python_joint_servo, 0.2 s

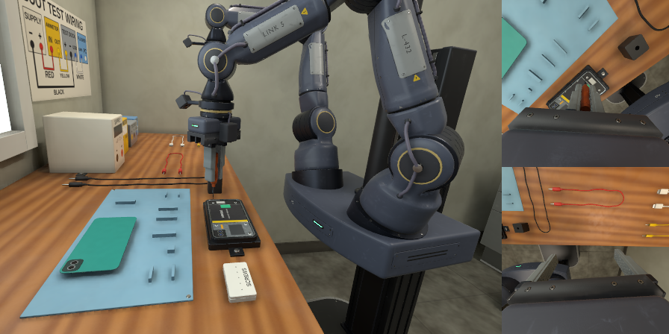R joints -5 -1 -13 91 -20 88 -8, 362 -361 1069, 0 0 -100, 0 -100 0, 110. L joints -57 41 -40 96 7 59 145, 434 26 907, 0 0 -100, -81 -59 0, 14. Torso joints 437. Camera 550 571 1085, -33 -90 -27, -94 32 7
right.servo_j([-0.089, -0.025, -0.229, 1.583, -0.354, 1.535, -0.135])
right.gripper.move(0.110)
left.servo_j([-1.000, 0.714, -0.692, 1.675, 0.128, 1.029, 2.532])
left.gripper.move(0.014)
torso.move(0.437)

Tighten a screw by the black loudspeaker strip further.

left.servo_j([-1.043, 0.749, -0.754, 1.675, 0.191, 1.029, 2.753])
left.gripper.move(0.000)
